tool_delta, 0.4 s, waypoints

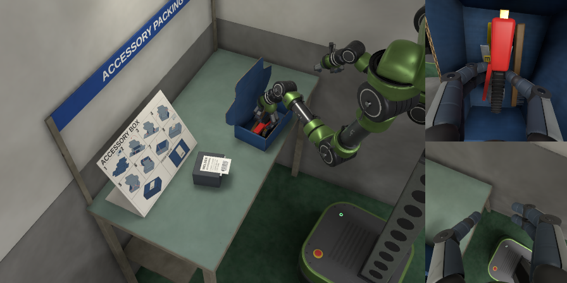R 455 1276 1489, 10 82 56, 99 -10 -3, 53, tips 0 -35 146, 12 35 147, -12 34 147. L 160 1392 1280, -4 100 -6, -81 0 58, 26, tips 0 22 145, 12 -20 146, -12 -23 146. Base. Camera 2259, -4 76 65, 100 5 0

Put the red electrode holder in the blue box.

R499439481534509444507t500496500i500503500m500503500 L496494443499495494506t500504501i500496500m500496500 B500500500
